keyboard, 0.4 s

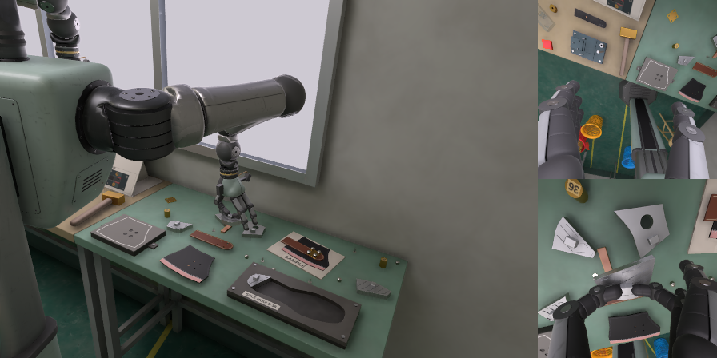R -73 626 1034, 8 100 -5, 82 -10 -56, 11, tips 0 -16 129, 23 79 144, 0 13 130, -23 79 144. L -553 307 1068, 0 100 0, 98 0 -19, 126, tips 0 76 145, 23 -74 147, 0 -74 147, -23 -74 147. Base. Camera 701, 3 42 91, 100 -8 0

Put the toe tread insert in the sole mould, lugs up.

R> d51 s58 e16 x11
